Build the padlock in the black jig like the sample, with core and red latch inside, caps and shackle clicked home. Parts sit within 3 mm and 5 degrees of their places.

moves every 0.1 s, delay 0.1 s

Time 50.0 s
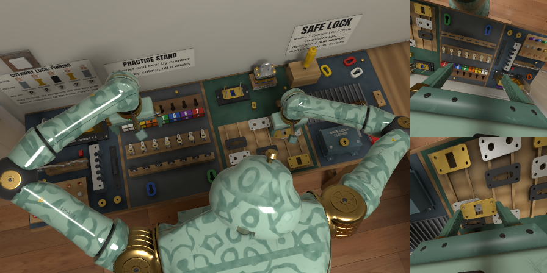C568 R560800377501600499402501480075e625733348 L450741353500600500402500481110e398684302

R461488538501500501500e460495529
R461488538
R461488538
R461488538
R461488538
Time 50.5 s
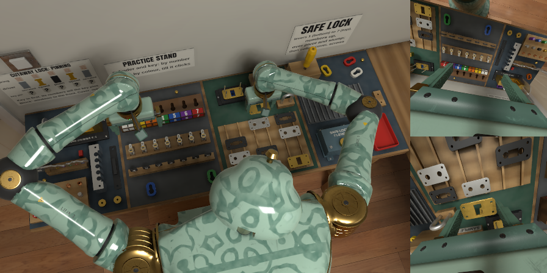C568 R539794397500600499402500480075e602731362 L450741353500600500402500481110e398684302

R462488537
R465489535
R471491529
R479493521
R490496511
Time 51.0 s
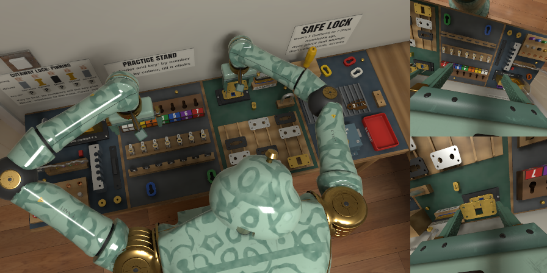C568 R522790413500600499402500480075e577729366 L450741353500600500402500481110e398684302

R498498504
hold
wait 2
R500500499
hold
hold
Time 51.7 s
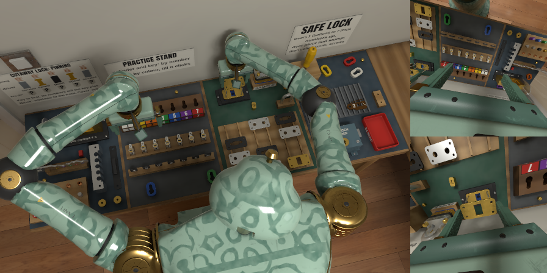C568 R521789414500600500402500480075e576729366 L450741353500600500402500481110e398684302

hold
R501508500500499500500
R501516500
R501517499
R500513499
R500512499
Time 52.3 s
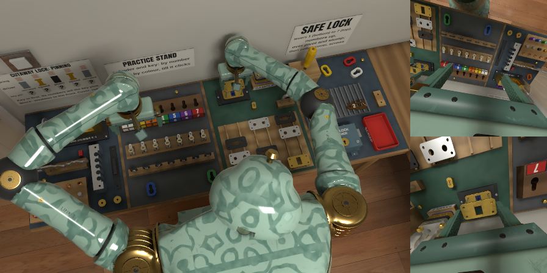C568 R521795414500600500402500479075e575732366 L450741353500600500402500481110e398684302

R500514499
R500519499
R500523499
R500521499
R500515499
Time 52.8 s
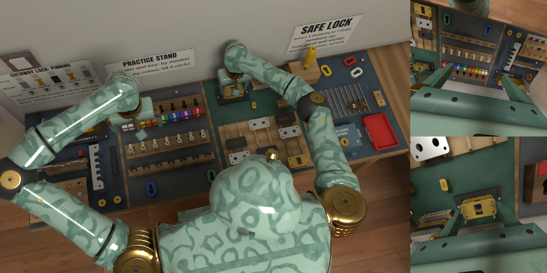C568 R521805414500600500402500479075e573738365 L450741353500600500402500481110e398684302

R500507499
hold
hold
R500501499500500499510
R500501499500500499509
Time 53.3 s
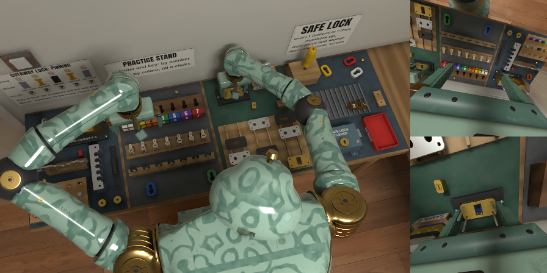C568 R521808414499600500402499479075e573739364 L450741353500600500402500481110e398684302

hold
hold
hold
hold
R501487495
R502474490
